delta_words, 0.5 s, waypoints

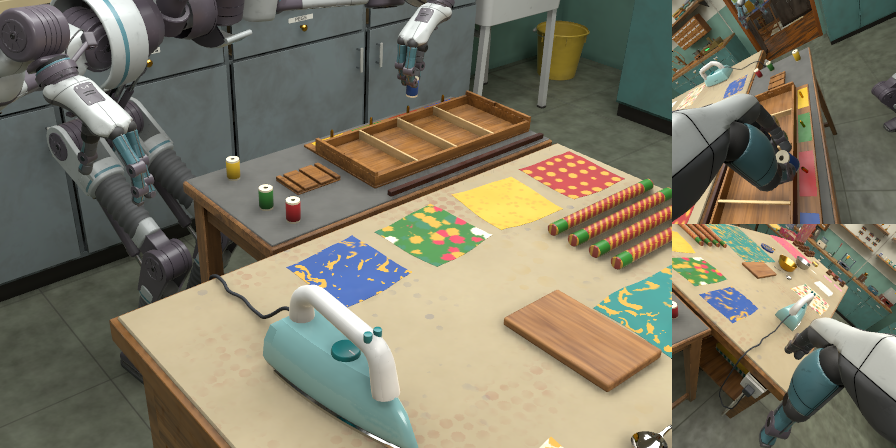R -356 620 1189, 0 100 0, 80 0 -60, 119, tips 21 -14 152, 30 130 154, 6 130 155. L 181 699 1857, -3 100 2, 52 0 85, 18, tips 21 -38 153, 30 -76 154, 6 -76 155. Base. Camera 808, 0 51 86, 100 0 0

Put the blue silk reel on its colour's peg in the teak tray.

R up 1 tipaway 0 L right 68 down 8 away 62 tipaway 1 close 15t501489497i499506498m501506498 B500500500
